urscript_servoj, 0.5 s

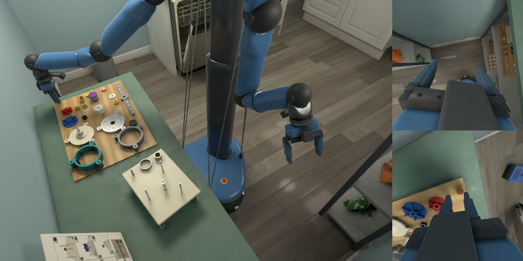R joints 56 43 48 0 -90 -17, 414 -703 54, 0 0 -100, -63 -78 0, 30. L joints 58 -9 145 0 -109 -18, 254 497 198, 24 40 -88, 66 -73 -15, 94. Torso joints 770. Base. Camera 838 447 930, -52 -35 -78, -52 86 -4
servoj([0.9692, 0.7445, 0.8314, -0.0010, -1.5741, -0.2899]) # right
rq_move(174) # right
servoj([1.0146, -0.1528, 2.5375, -0.0029, -1.8977, -0.3163]) # left
rq_move(0) # left
set_torso([0.770])
set_base([0.000, 0.000, 0.0000])

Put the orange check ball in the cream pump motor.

servoj([0.9822, 0.7544, 0.7451, -0.0010, -1.4978, -0.2940]) # right
set_base([0.000, 0.000, 0.0004])
